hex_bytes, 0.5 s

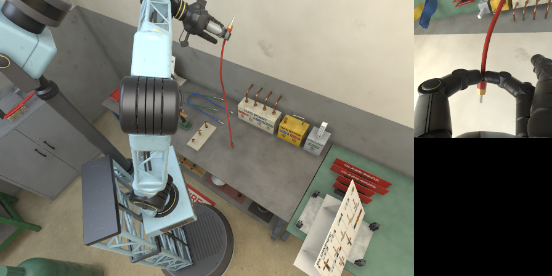R -9 540 789, 74 66 6, -40 36 84, 1, tips 0 -14 159, 30 95 176, 0 11 162, -30 95 176. Base. Camera 1344, -13 84 53, 99 15 0

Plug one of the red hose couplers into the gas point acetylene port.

8F98EA6394EA7554E8FFF800800800800800800800800800800800800800800800
